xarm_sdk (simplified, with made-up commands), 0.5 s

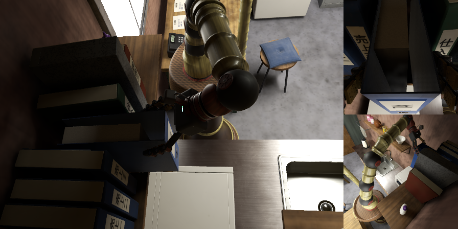R 634 143 923, 34 -70 -62, -90 -44 0, 100. Camera 834 409 1586, -36 -31 -88, -42 90 -14
arm.set_servo_cartesian([634.0, 143.1, 923.4, -180.0, -51.4, -64.2])
arm.set_gripper_position(645)

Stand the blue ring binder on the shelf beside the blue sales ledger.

arm.set_servo_cartesian([624.3, 161.7, 859.4, -180.0, -54.4, -64.2])
